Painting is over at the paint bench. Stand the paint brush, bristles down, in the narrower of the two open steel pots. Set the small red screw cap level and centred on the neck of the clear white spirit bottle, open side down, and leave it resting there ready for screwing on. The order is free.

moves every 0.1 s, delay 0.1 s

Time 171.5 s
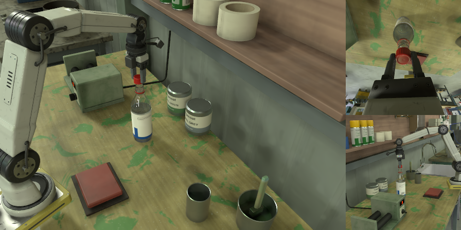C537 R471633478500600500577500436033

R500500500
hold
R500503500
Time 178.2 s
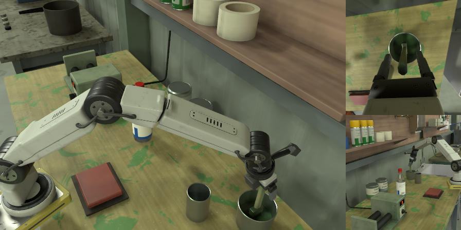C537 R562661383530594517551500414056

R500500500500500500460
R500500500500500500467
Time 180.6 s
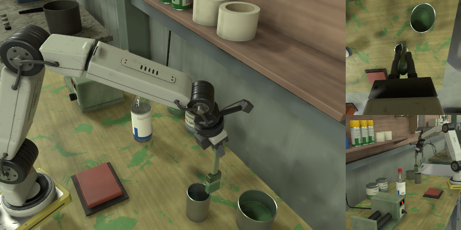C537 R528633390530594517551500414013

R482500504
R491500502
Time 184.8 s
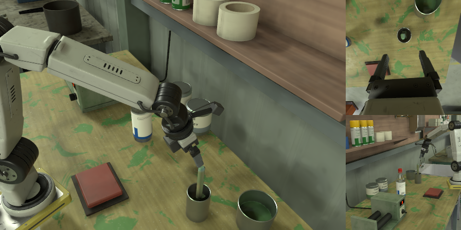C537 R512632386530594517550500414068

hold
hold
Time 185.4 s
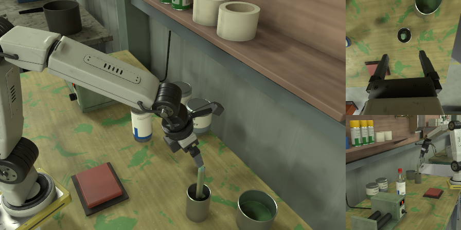C537 R512632386530594517550500414068

hold
hold
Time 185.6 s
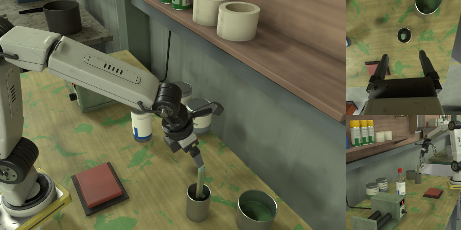C537 R512632386530594517550500414068

hold
hold
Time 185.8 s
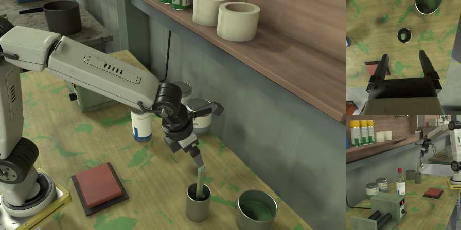C537 R512632386530594517550500414068

hold
hold
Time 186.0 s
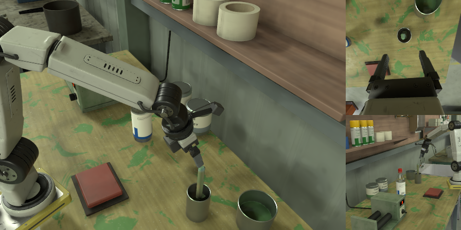C537 R512632386530594517550500414068

hold
hold
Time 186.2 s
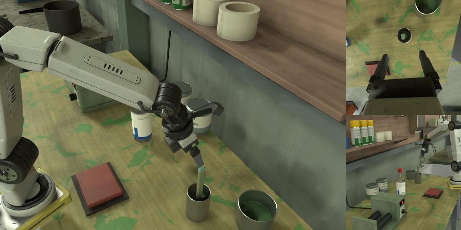C537 R512632386530594517550500414068

done
